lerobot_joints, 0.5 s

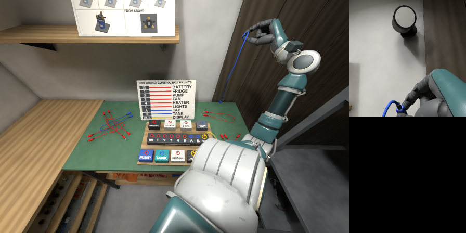R joints -22 43 105 103 86 -58 2, 188 -687 1378, 94 -18 -30, 15 -58 80, 0, tips 17 37 124, 17 58 125, 6 45 63, -10 43 56, -22 42 51. Torso joints 803. Base. Head -54 49. Camera 96 -69 1521, 39 -52 -76, -80 -59 0
{"j1.pos": -22.2, "j2.pos": 43.4, "j3.pos": 104.8, "j4.pos": 103.0, "j5.pos": 85.8, "j6.pos": -58.3, "j7.pos": 2.2, "grip.pos": 0, "thumb_x.pos": 17.3, "thumb_y.pos": 37.1, "thumb_z.pos": 124.2, "index_x.pos": 17.0, "index_y.pos": 57.8, "index_z.pos": 124.9, "middle_x.pos": 6.4, "middle_y.pos": 45.0, "middle_z.pos": 62.5, "ring_x.pos": -10.0, "ring_y.pos": 43.1, "ring_z.pos": 55.5, "little_x.pos": -21.8, "little_y.pos": 41.6, "little_z.pos": 50.6, "t1.pos": 802.8, "forward.pos": 0.0, "left.pos": 0.0, "turn_left.pos": 0.0, "pan.pos": -53.6, "tilt.pos": 49.1}

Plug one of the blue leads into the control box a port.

{"j1.pos": -25.6, "j2.pos": 48.2, "j3.pos": 110.9, "j4.pos": 90.6, "j5.pos": 85.1, "j6.pos": -61.4, "j7.pos": -3.3, "grip.pos": 0, "thumb_x.pos": 20.4, "thumb_y.pos": 61.6, "thumb_z.pos": 113.3, "index_x.pos": 20.0, "index_y.pos": 34.8, "index_z.pos": 114.9, "middle_x.pos": 6.3, "middle_y.pos": 45.1, "middle_z.pos": 62.5, "ring_x.pos": -10.2, "ring_y.pos": 43.4, "ring_z.pos": 55.3, "little_x.pos": -21.4, "little_y.pos": 41.5, "little_z.pos": 50.6, "t1.pos": 802.8, "forward.pos": 0.0, "left.pos": 0.0, "turn_left.pos": 0.0, "pan.pos": -53.5, "tilt.pos": 49.1}
